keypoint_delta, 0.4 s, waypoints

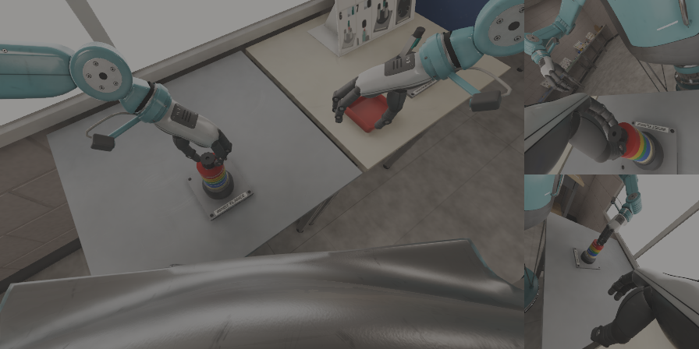R 196 354 300, 0 100 0, -96 0 27, 63, tips 15 8 124, 22 85 125, 4 85 125. L -115 408 241, 0 100 0, -100 0 8, 27, tips 15 -25 124, 21 -69 126, 4 -66 125. Base. Camera 1359, 0 90 44, 100 0 0

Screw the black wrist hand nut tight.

R500500500504500499496500501t500500500i500500500m500500500 L499501500522500510479500490t502479494i499515496m501507497 B500500500
